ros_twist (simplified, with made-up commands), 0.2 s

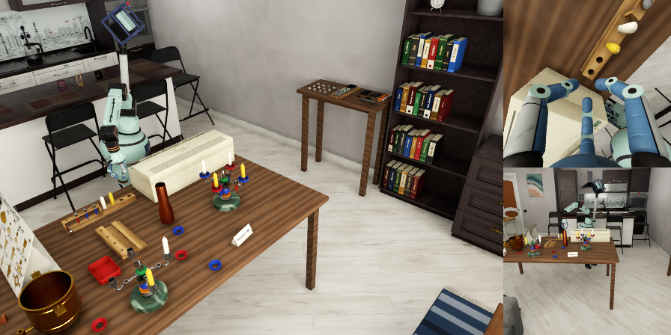R 32 -639 199, 0 0 -100, -68 73 0, 30, tips 0 -23 147, 20 12 146, -20 12 147. Base. Camera 657 -2386 1230, 4 85 -52, 100 -8 -6

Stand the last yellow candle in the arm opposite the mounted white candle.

twist: {linear: {x: -0.172, y: -0.052, z: -0.152}, angular: {x: 0.01, y: -0.01, z: -0.29}}
gripper: {position: 0.030}
thumb: {thumb_x: 0.000, thumb_y: 0.000, thumb_z: 0.000}
index: {index_x: 0.000, index_y: 0.000, index_z: 0.000}
middle: {middle_x: 0.000, middle_y: 0.000, middle_z: 0.000}
cmd_vel: {linear: {x: 0.000, y: 0.000}, angular: {z: 0.00}}
